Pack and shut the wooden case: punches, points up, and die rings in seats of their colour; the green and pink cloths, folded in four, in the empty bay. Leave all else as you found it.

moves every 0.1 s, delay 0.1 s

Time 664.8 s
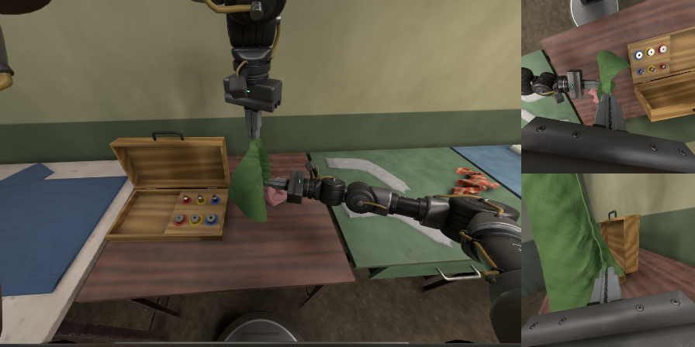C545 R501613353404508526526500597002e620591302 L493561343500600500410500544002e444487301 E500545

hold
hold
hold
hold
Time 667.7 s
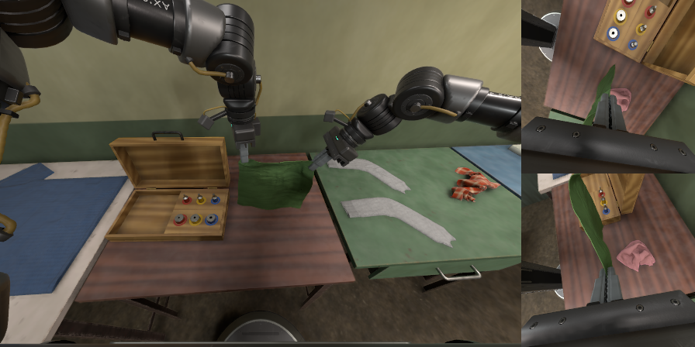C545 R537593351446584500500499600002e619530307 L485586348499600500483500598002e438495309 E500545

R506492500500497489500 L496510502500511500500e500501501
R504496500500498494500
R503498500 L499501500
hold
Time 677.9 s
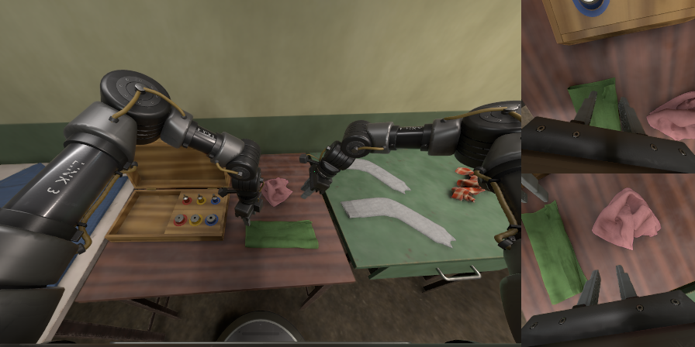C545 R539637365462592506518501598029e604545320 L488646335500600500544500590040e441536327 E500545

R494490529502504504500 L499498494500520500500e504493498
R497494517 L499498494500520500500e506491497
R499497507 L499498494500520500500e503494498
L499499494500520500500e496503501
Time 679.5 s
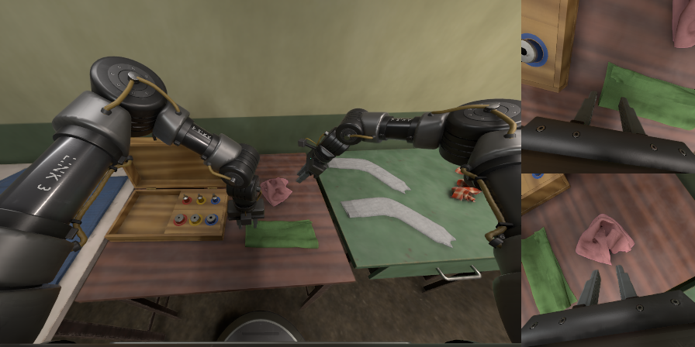C545 R537632375459591510523500597029e601546322 L486644326500600500600500503040e440533327 E500545

L499500499500503500500
L500500499
hold
hold
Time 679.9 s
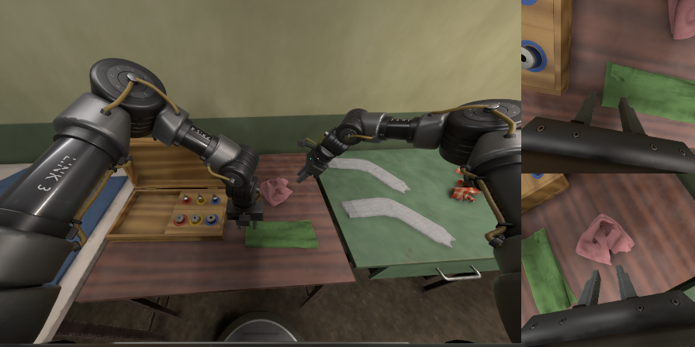C545 R537633375459591510523500597029e601546322 L486644326500600500600500499040e440533327 E500545

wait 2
L501500500
hold
L501500500
hold
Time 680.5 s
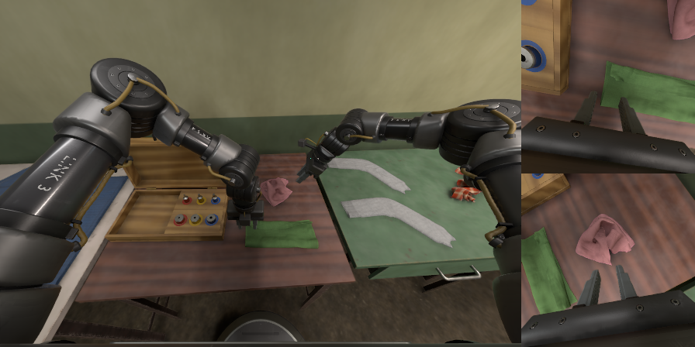C545 R537633375459591510523500597029e601546322 L486644326500600500600500499040e440533327 E500545

hold
R500501496500499500515 L500500501500497500504
R501502493500499499500 L500500501500494500500
R501503491500499499500 L501501502500489500500
R501503491500499499500 L501501503500485500500
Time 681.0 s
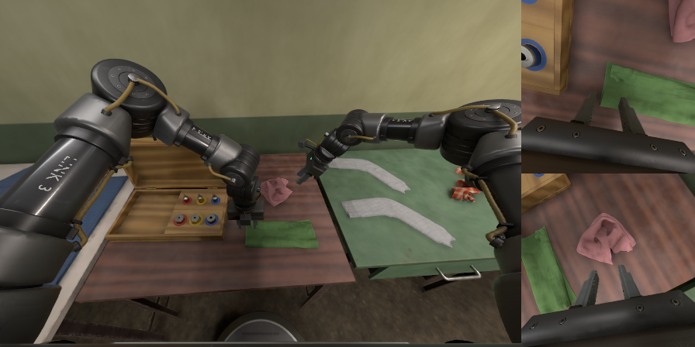C545 R537633374459591510523500597044e602546321 L486644327500600500600500504044e440533327 E500545

R501503489500498499500 L500502504500482500500
R501504487500498498500 L500502504500481500500
R501505484499498498500 L500502504500481500500
R502506482499497498500 L500502504500480500500
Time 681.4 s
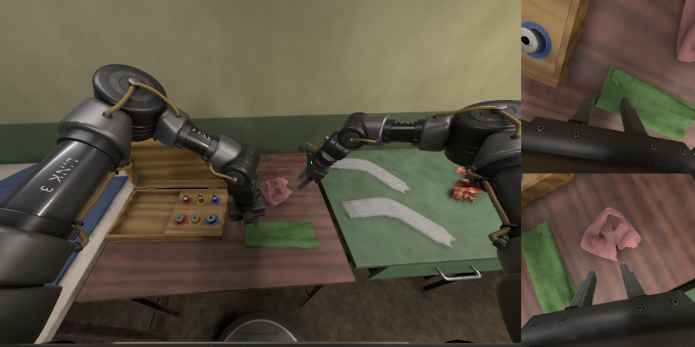C545 R537635369461592509520499598044e604546320 L487645328500600500596500529044e439536328 E500545

R503506481499497498500 L500502504500481500500
R502506480500497497500 L501502504501481500500
R502506479500497497500 L501502504501481500500e501502500
R502506479499497497500 L500502504500480500500
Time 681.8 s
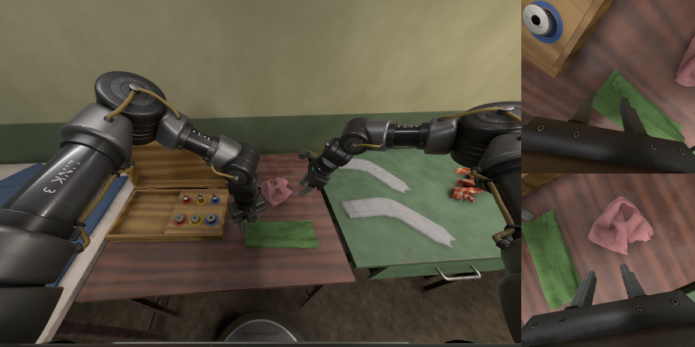C545 R538637361464593507516499599044e606546319 L487646330500600501585500553044e438538328 E500545

R503507479499497497500 L500502504500480500500
R502507478499497498500 L500502504500481500500
R502507478500496498500 L500502505500481500500
R502506478500496497500 L501502505500481500500
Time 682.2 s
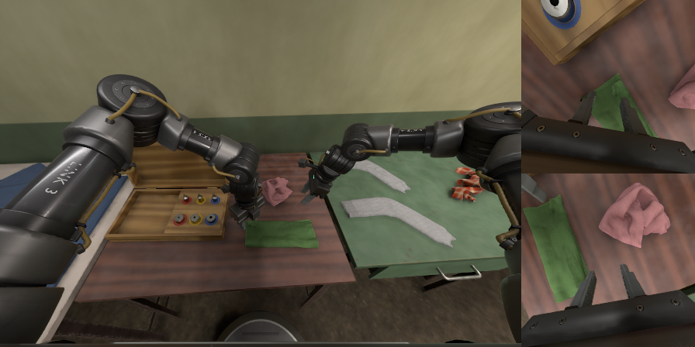C545 R539640353467594504512500599044e609546318 L487646332500600500567500574044e438540328 E500545

R503506480500497497500 L501502504500481500500
R502506481499497498500 L500502504500481500500
R502507481499497498500e500498500 L500502504500481500500
R502506481500497497500e500498500 L500502504500481500500
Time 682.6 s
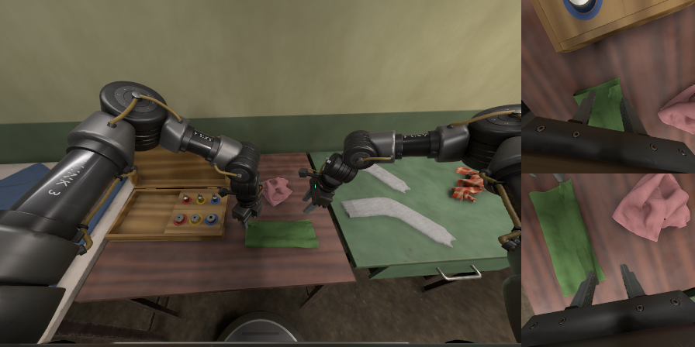C545 R540642345470595503507500600044e609546318 L487647334500600500545500589044e437543329 E500545

R502505484500498498500e499499500 L500502504500481500500
R502504486500498498500e502503499 L500502504500480500500
R501503489e500499500 L501501504500481500500
R501503490500499499500e500500500 L501502503500483500500
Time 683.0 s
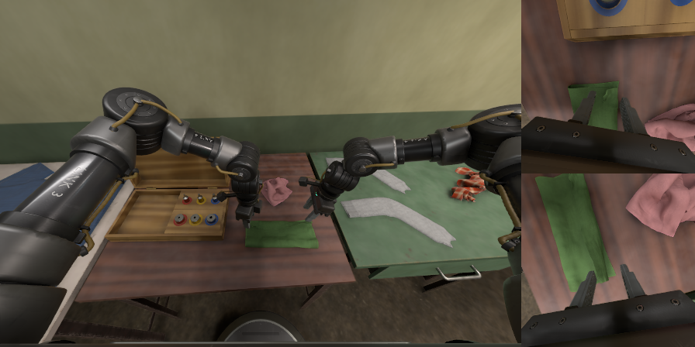C545 R541644339473596502504499600044e610546318 L487648335500600500519500598044e437545329 E500545

R501502492499499499500 L500502503500487500500
R500502493499498499500 L500501502500491500500
R500501496 L500500501
hold
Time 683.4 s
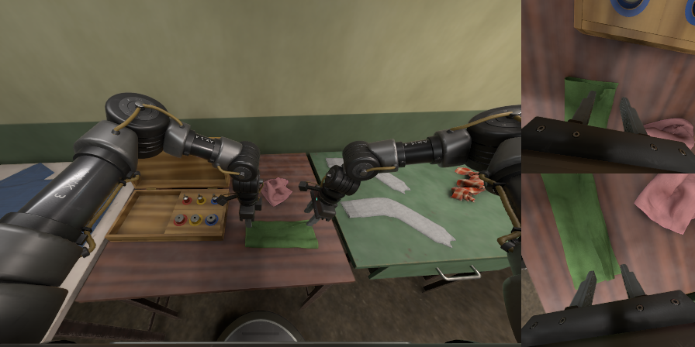C545 R541646336474597501502500600044e609547318 L487649336500600500503500600044e436547329 E500545

hold
hold
R500505500 L500505500
R501511500 L500510500
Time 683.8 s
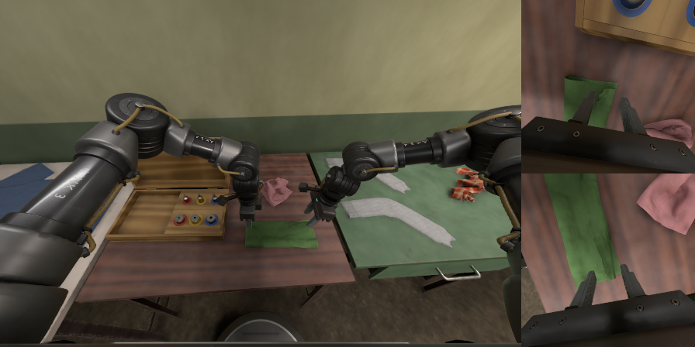C545 R542647335474597501502500600044e610547318 L487650336500600500503500600044e436547329 E500545

R501516500 L501513500
R501517500 L501513500
R501516499 L501513500
R501514499500500500488 L500511500501500500488
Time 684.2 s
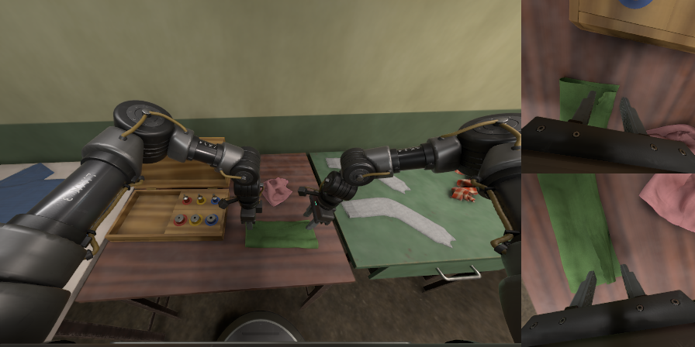C545 R542653335474597500502500600044e609552318 L488655336500600500503500600044e437551329 E500545

R501508500 L500507502
R500503501501500500478 L500503504500500500478
R500500501 L501500505
R500500501500500500483 L501499505500500500485
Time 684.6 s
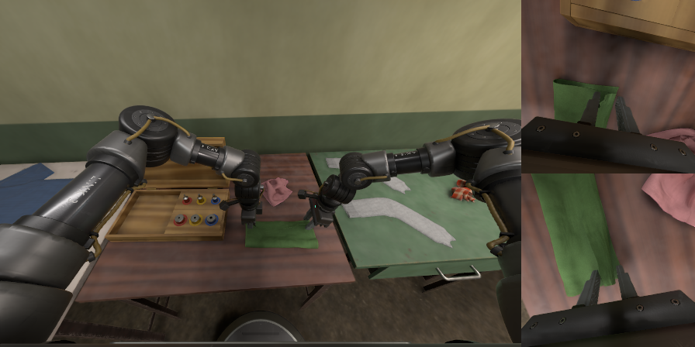C545 R542655336474597501502499600022e609553318 L488657338500600500503500600022e438553329 E500545

L500499505
R500499501500500500493 L500500505500500500493
R500499501500500500493 L500500505500500500493
R500500502500500500495 L500500505500500500495
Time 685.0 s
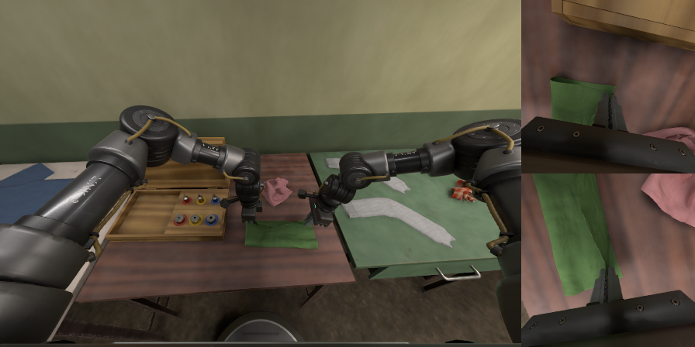C545 R542655336474597501502500600003e609553318 L488657340500600500503500600003e438553329 E500545

R500500501
R500499500 L500499501
R500497500 L500498500
R500496500 L500496500e501493500
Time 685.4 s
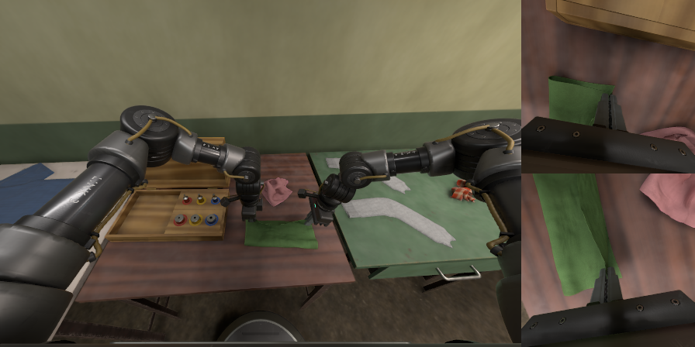C545 R542654336474597501502500600002e609553318 L488656340500600500503500600002e438553329 E500545

hold
hold
hold
hold
R500494495 L500493494
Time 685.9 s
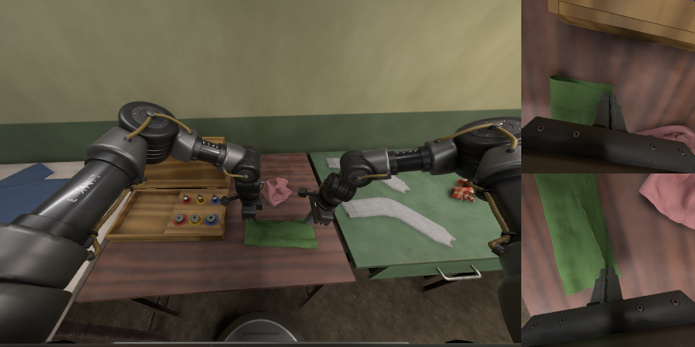C545 R542654336474597501502500600002e609552318 L488655340500600500503500600002e439551329 E500545

R500487490 L500486488
R500479485 L500479482
R500475481 L500475477
R500475478 L500475474
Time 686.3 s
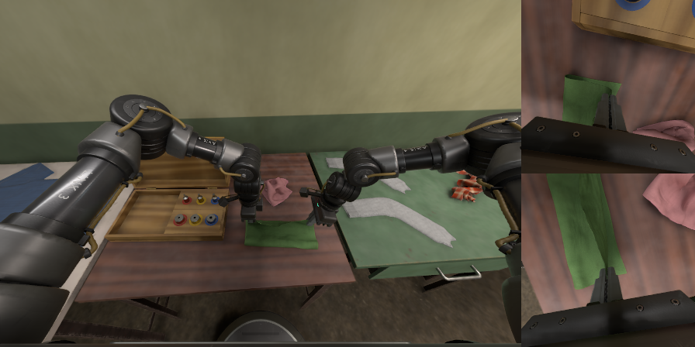C545 R542646331474596501502499600002e612548317 L488648334500600500503500600002e437546329 E500545

R500477476 L500477472
R500480473 L499481470
R500483471e505486495 L499484467
R500487468e503488496 L499489464e503490499
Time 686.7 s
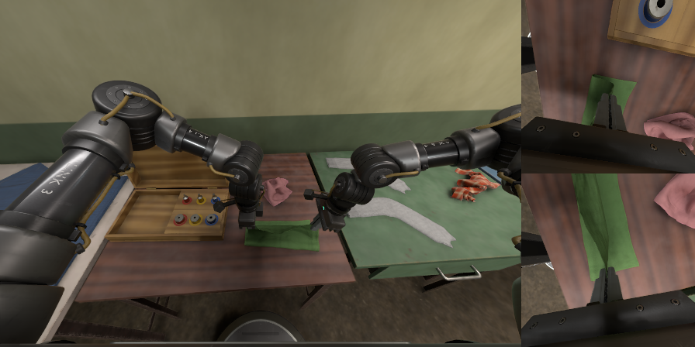C545 R542638321474597501502499600002e615542314 L488640322500600501503499600002e436540328 E500545

R499492467 L499494464e507493499
R500497473 L499499470
R500500481 L500501479
R500501491 L500502489
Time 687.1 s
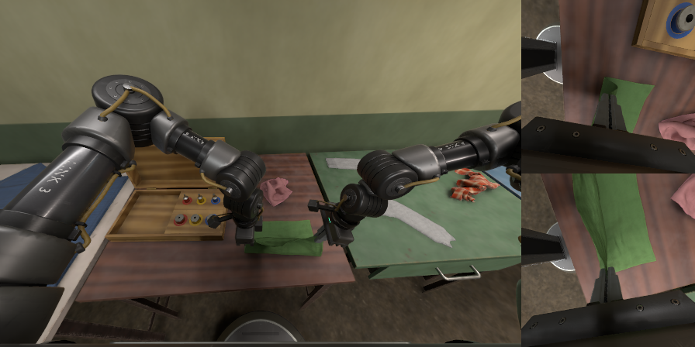C545 R542636310474597501502499600002e615541314 L488639310500600501503499600002e439539328 E500545

hold
hold
hold
R500500499
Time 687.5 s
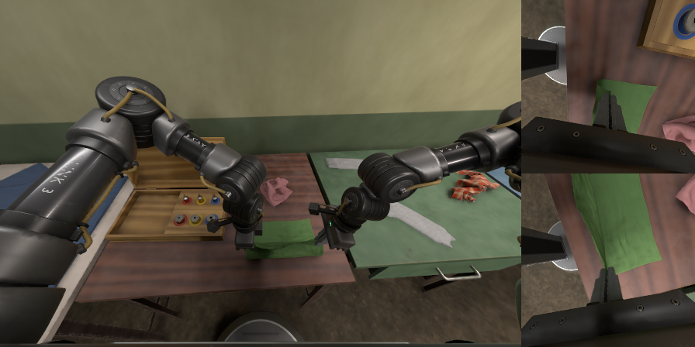C545 R542637309474597501502500600002e615541314 L488639309500600500503500600002e439539328 E500545

hold
hold
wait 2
R501500509500499500500 L501500507500498500500
R502501519500497500500 L502500515500496500500
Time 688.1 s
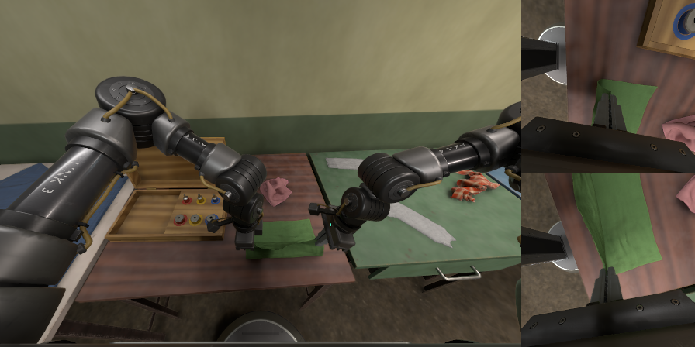C545 R542637309474597501502500600002e615541314 L488639309500600500503500600002e439539328 E500545

R503505530500495499500 L502505525500495500500
R503511536500495498500 L502510531500496500500
R502518537500497497500 L501516531500497499500
R500522533501499497500e484510511 L500519528
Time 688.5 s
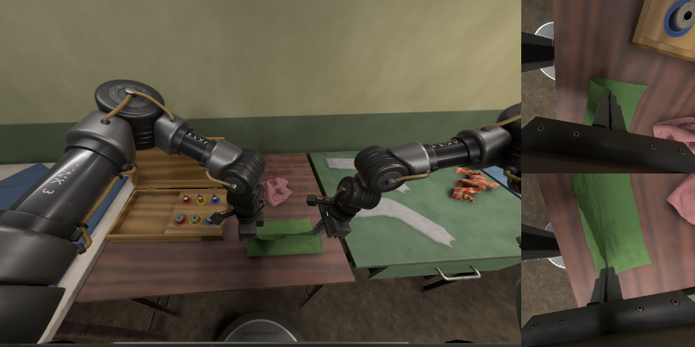C545 R543639321475597499496500600002e613543315 L488642319499600500497500600002e437543329 E500545

R499525527501500496500 L499522524501499500500
R499524524501500496500 L499522521
R499523519501500497500 L500521516e504512501
R500521515501500497500 L499519513
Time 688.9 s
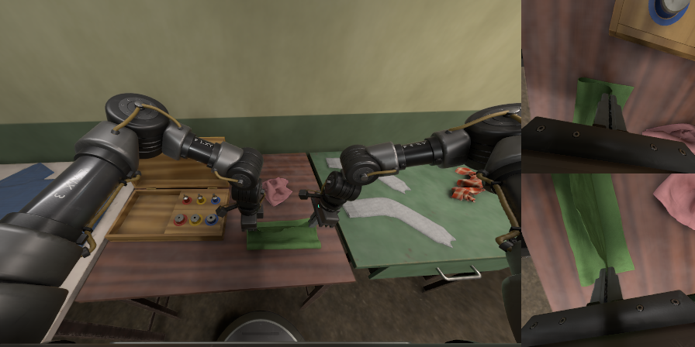C545 R543649332480598499496500600002e606548320 L488650329500600500496500600002e437549329 E500545

R500518510 L499516509
R500513507500500499514 L499512506500500500514
R500507504 L500506502
L500502500
